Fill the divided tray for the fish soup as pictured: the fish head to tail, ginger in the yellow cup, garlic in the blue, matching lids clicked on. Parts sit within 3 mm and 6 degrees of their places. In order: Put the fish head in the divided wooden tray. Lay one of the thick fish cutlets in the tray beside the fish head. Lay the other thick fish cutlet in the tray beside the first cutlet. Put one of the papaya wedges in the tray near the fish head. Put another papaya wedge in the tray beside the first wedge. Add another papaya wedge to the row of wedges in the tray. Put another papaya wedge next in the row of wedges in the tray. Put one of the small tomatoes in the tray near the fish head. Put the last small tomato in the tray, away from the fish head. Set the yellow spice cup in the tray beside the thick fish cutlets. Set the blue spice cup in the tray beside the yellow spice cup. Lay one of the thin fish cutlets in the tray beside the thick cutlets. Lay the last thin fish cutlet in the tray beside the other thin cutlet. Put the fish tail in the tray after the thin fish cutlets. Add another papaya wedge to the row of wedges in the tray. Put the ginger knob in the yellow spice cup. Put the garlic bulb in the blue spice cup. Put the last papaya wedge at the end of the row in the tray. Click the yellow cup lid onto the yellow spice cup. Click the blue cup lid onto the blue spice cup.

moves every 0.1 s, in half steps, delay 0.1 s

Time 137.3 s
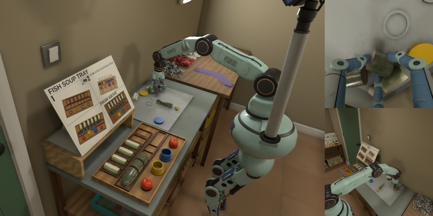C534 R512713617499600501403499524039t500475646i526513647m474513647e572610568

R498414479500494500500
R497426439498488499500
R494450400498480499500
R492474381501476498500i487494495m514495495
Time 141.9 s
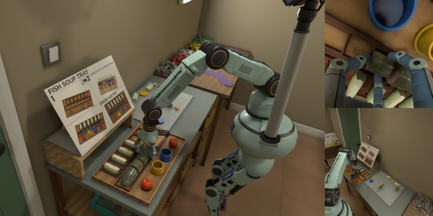C534 R503715464499600500458500409043t500473646i527513647m472514647e562593488

Ri505504500m496504500
Ri504505500m496505500
Rt500498501i503504500
hold
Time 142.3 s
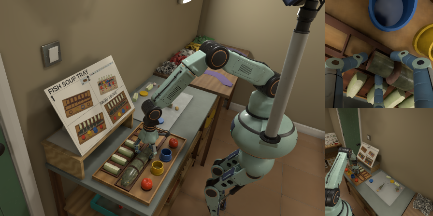C534 R503715464499600500458500409054t500467646i531517647m469518647e562593488

hold
R500484500t500496500i504503500m497503500
R499462502m496503500
R502434515500502500500i502501500m499500500
R506420537i499499500m501499500
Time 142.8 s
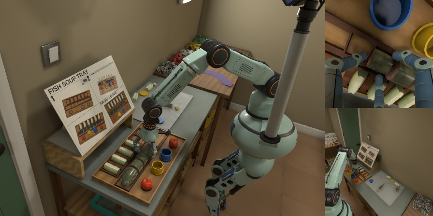C534 R503711464499600500458499409061t500463647i534520647m466521647e564590489

R509436576500506500500m502498500
R512466608500508500500
R514484627500510500500
R516492630501510498500
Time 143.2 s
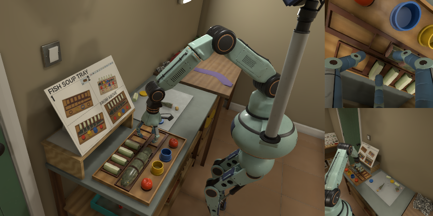C534 R505698479498600500455499411061t500462647i533520647m467520647e568578498

R514498627501512498500
R515500625501514498500
R515500625502514501500
R517500626502514501500
